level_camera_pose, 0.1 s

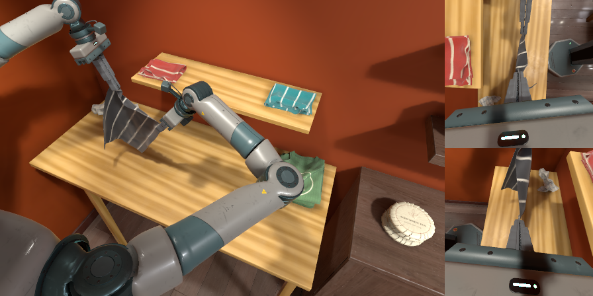R -208 678 718, -56 77 30, 49 1 87, 2. L -365 560 797, 27 96 -7, -24 0 -97, 2. Base. Camera 983, 1 74 67, 100 -2 0
R448669430444577530549501587002 L409640449527596493476500403002 B500500500

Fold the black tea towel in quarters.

R455666428450585518536501593000 L410643444533594494483499401000
